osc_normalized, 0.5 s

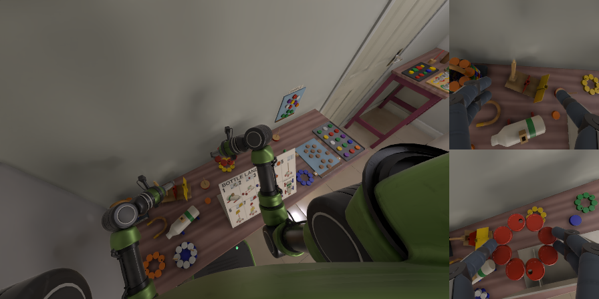R 479 -125 1160, 41 7 -91, 3 -100 -6, 84, tips 0 -50 145, 12 50 147, -12 52 146. L 419 184 1094, 56 4 -83, 20 -98 9, 99, tips 0 59 145, 12 -57 147, -12 -57 146. Base. Camera 100 -18 1783, 53 -15 -83, -27 -96 0

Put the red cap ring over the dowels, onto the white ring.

[-0.330, 0.574, -0.040, 0.035, -0.053, 0.537, -0.09, 0.000, 0.000, 0.000, 0.000, 0.000, 0.000, 0.000, 0.000, 0.000, 0.000, 0.000, 0.000, 0.000, 0.000, 0.000, -0.57, 0.000, 0.000, 0.000, 0.000, 0.000, 0.000, 0.000, 0.000, 0.000, 0.000, 0.000, 0.000]
